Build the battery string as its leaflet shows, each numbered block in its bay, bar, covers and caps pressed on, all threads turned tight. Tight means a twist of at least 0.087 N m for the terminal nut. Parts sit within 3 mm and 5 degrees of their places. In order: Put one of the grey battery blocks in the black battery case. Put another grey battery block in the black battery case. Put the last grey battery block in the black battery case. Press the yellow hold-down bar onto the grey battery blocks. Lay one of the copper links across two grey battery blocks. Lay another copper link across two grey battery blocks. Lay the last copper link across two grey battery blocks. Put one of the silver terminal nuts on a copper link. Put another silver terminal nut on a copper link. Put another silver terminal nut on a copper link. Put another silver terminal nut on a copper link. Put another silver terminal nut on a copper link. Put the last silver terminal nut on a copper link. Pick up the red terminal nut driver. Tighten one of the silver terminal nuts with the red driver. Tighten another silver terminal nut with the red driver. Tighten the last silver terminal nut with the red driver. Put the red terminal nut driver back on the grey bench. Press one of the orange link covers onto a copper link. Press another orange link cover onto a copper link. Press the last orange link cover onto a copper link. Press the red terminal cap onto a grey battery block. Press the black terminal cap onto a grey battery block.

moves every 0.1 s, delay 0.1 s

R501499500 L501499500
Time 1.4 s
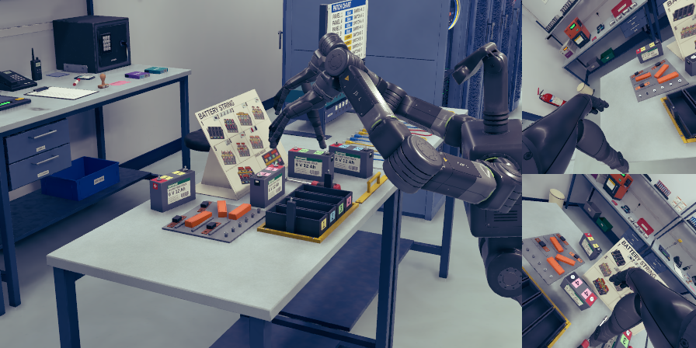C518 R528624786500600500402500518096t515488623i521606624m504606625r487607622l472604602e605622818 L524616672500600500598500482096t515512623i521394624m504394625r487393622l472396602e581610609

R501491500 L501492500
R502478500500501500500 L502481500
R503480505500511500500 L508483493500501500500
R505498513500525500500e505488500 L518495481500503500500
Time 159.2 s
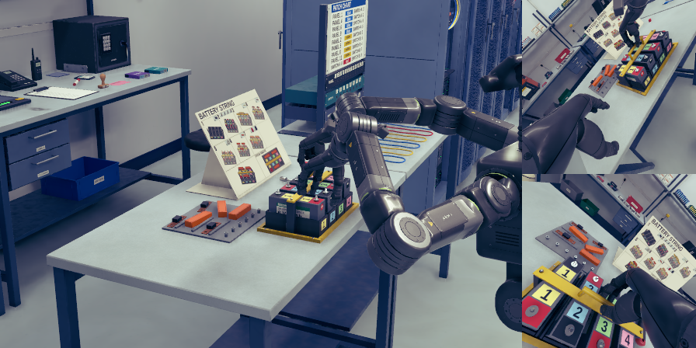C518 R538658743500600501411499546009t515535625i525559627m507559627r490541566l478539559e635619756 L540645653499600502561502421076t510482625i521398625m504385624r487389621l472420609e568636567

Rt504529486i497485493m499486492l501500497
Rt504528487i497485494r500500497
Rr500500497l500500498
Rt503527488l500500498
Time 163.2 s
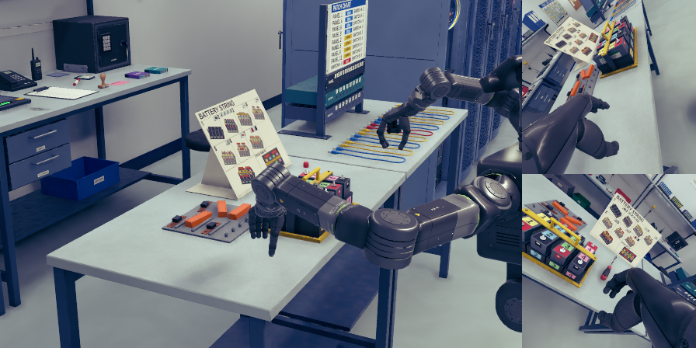C518 R603644767499600501413499550032t515524624i524571626m506570625r490540565l479539559e692614787 L508673646499600501509501400076t510482625i521398625m504385624r487389621l472420609e564636571

R561498523500501499500
R562498523500501499500
R561498524499501499500
R560498524499501499500
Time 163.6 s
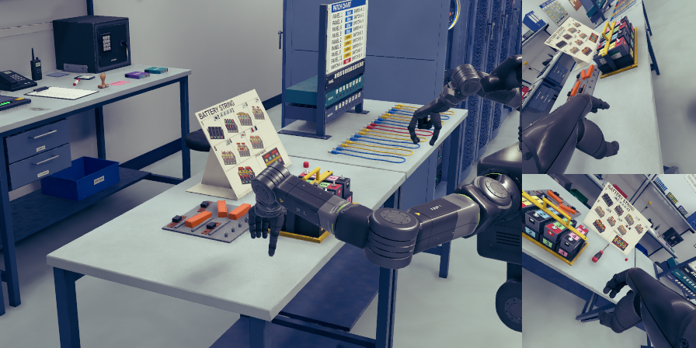C518 R628643777499600501414499551032t515524624i524571626m506570625r490540566l478539560e718621786 L508673646499600501509501400076t510482625i521398625m504385624r487389621l472420609e564635571

R560498524500501499500
R559497523500501500500
R554497521500501500500
R543498517
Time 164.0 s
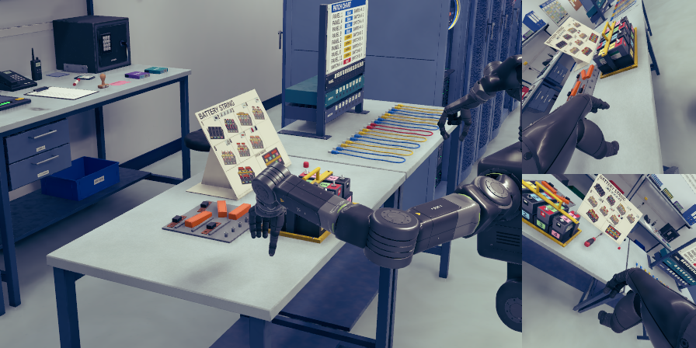C518 R653643786499600500415499553032t515524624i524571626m506570625r490540566l478539560e741630779 L508673646499600501509501400076t510482625i521398625m504385624r487389621l472420609e564635571

R529499512500501499500
R515499507
hold
hold
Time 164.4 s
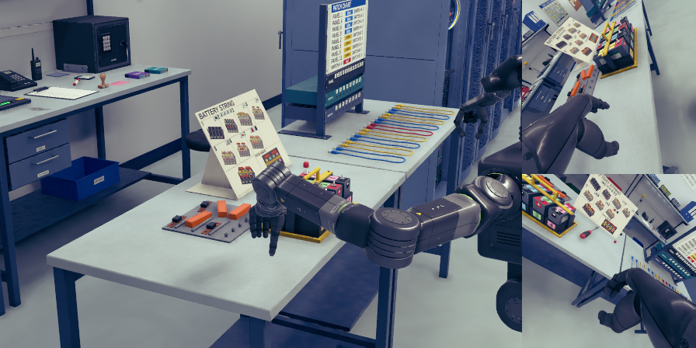C518 R664642790500600500415499553032t515524624i524571626m506570625r490540566l478539560e751635772 L508673646499600501510501400076t510482625i521398625m504385624r487389621l472420609e564635571

R499500500
hold
hold
L499499501
R498501501 L498500501500501500500
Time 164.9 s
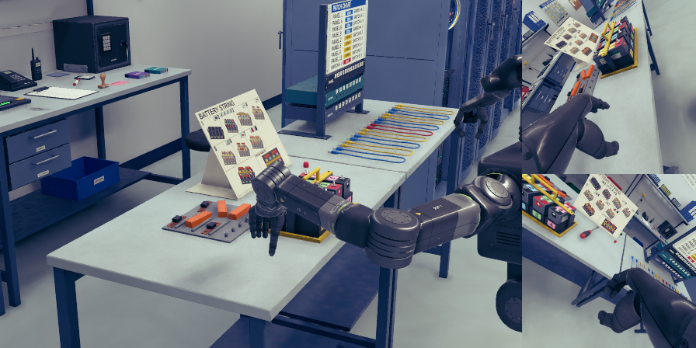C518 R664642790500600500416500554032t515524624i524571626m506570625r490540566l478539560e751635772 L508673646499600501509501400076t510482625i521398625m504385624r487389621l472420609e564635571

R498502501
hold
hold
hold
B501502497
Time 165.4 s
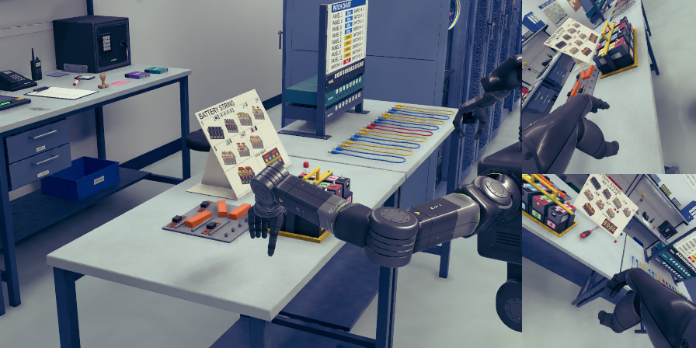C518 R663643791500600500416500554032t515524624i524571626m506570625r490540566l478539560e751635772 L507673646499600501509501400076t510482625i521398625m504385624r487389621l472420609e564635571

B504509486
B509520471
B515530457
B520538445
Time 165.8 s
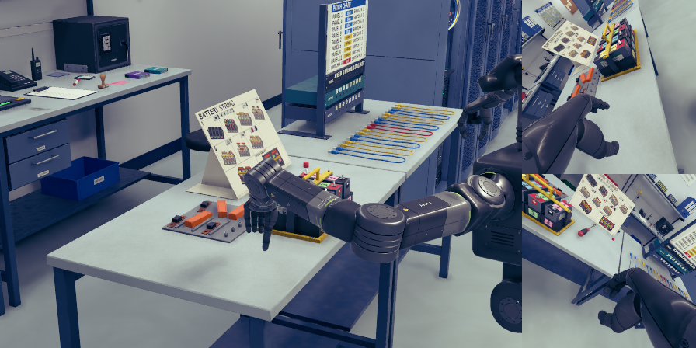C518 R667643789499600500419499558032t515524624i524571626m506570625r490540566l478539560e752635767 L503672654498600501503501400076t510482625i521398625m504385624r487389621l472420609e556635574

B523544436
B526549428
B527550426
B527550426
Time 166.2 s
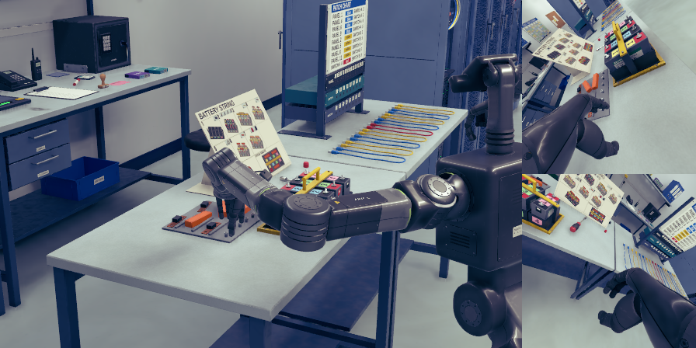C518 R669643780500600501431500573032t515524624i524571626m506570625r490540566l478539560e750635744 L483673679499600501484501401076t510482625i521398625m504385624r487389621l472420609e523635590

B525548429
B522544436
B519537445
B515528458
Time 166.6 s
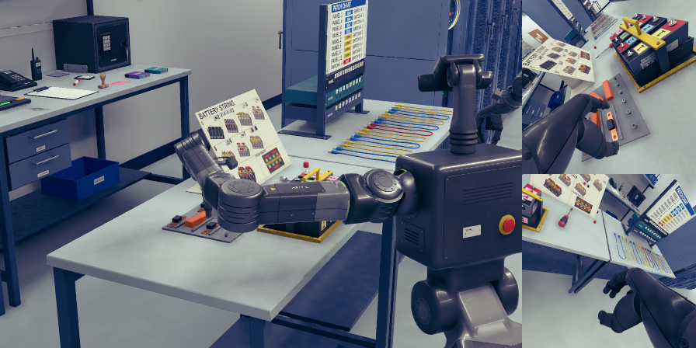C518 R672643771500600501447500585032t515524624i524571626m506570625r490540566l478539560e744635719 L469673709500600501464501407076t510482625i521398625m504385624r487389621l472420609e490635614

B509518473
B504509488
hold
hold
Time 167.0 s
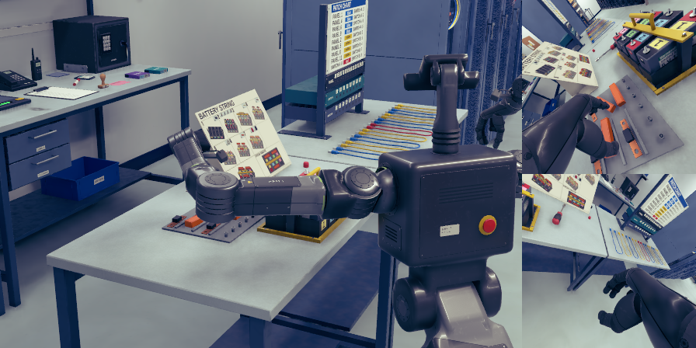C518 R673643768500600500453500588032t515524624i524571626m506570625r490540566l478539560e740635708 L466673721500600501458501409076t510482625i521398625m504385624r487389621l472420609e477635627

hold
hold
hold
hold
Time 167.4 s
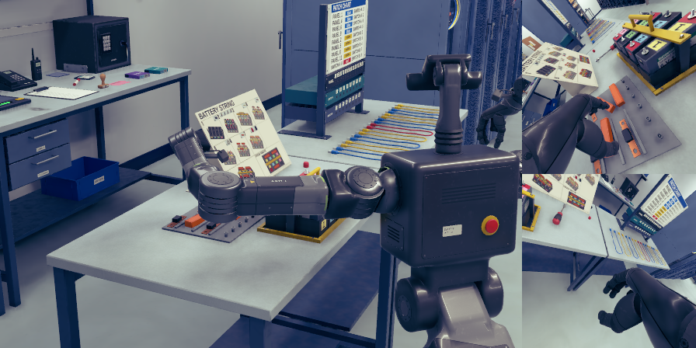C518 R673643768500600500453500588032t515524624i524571626m506570625r490540566l478539560e740635709 L466673720500600501458501409076t510482625i521398625m504385624r487389621l472420609e478635627

hold
hold
L502504500
L503508500499500500500
L503510499
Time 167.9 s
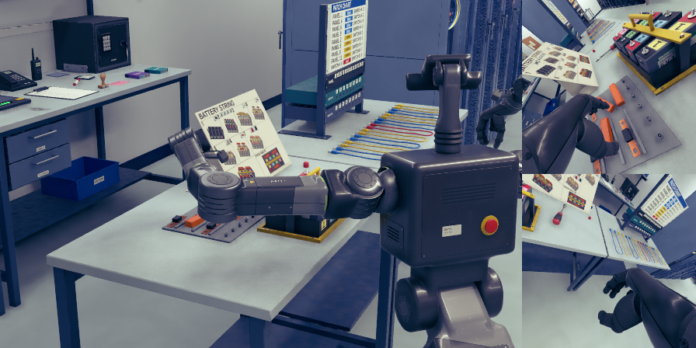C518 R673643768500600500453500588032t515524624i524571626m506570625r490540566l478539560e740635709 L466673720500600501458501409076t510482625i521398625m504385624r487389621l472420609e477635627

L503508499
L502505500
hold
hold
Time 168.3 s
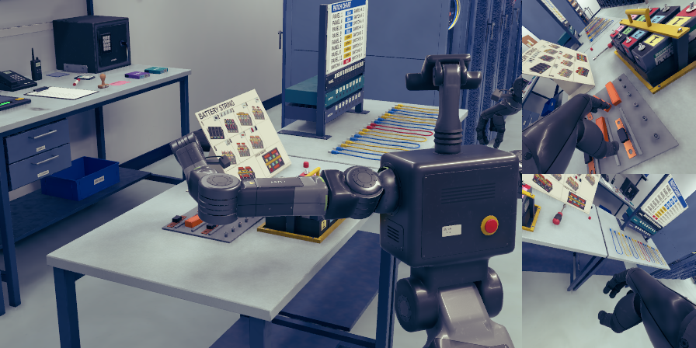C518 R673643768500600500453500588032t515524624i524571626m506570625r490540566l478539560e740635709 L467677720500600500458500409076t510482625i521398625m504385624r487389621l472420609e478636626

hold
Lm500501500
Lt501507501i498498499m500518501r500507502l501501500
Lt503518501i496497499m500552489r500539498l503516497
Lt505525499i495497499m501565465r502566473l506536482
Lt504523497i496497499m502547454r502557451l506539461
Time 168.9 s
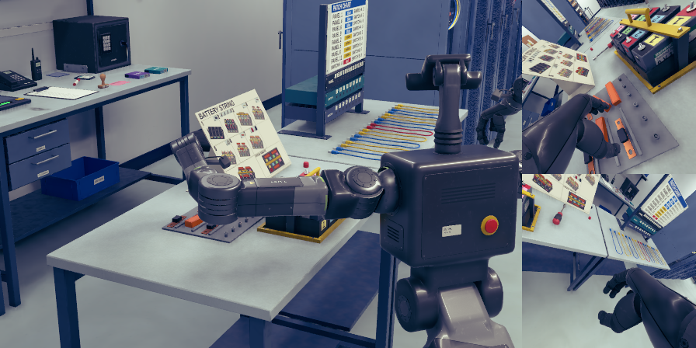C518 R673643768500600500453500588032t515524624i524571626m506570625r490540566l478539560e740635709 L467677720500600500458500409071t511489626i519398625m504408624r487403623l473424609e478636626

Lm502520466r503529450l503523457
Lm501504486l500504472
Lm501502493l500499488
Lm500500495
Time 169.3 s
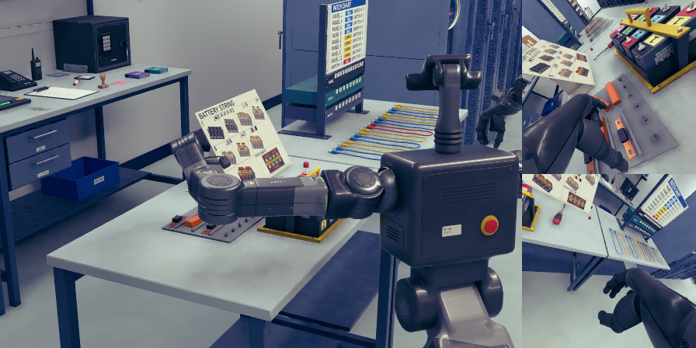C518 R673643768500600500453500588032t515524624i524571626m506570625r490540566l478539560e740635709 L467677720500600500458500409071t515512623i515395624m506456579r490460569l478462564e478636626

L500500500t500495501i499510501r500500499l501500497
L500501500t500489501i499516501m500500499
L500502500t500487501i500515501l500500499
L500502500t500487500i500513500
